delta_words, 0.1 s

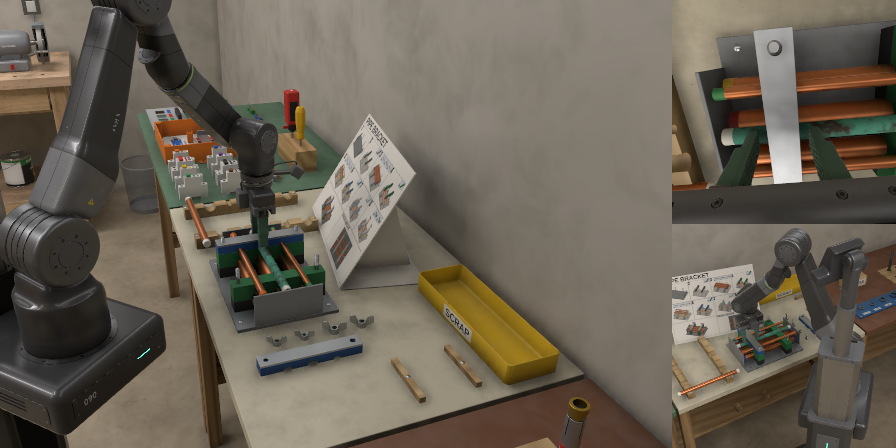R -157 633 1204, 0 100 0, 36 0 -93, 49. Base. Camera 724, 1 45 89, 100 -2 0

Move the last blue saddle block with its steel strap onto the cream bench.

R right 0 tipaway 0 close 40 B500500500
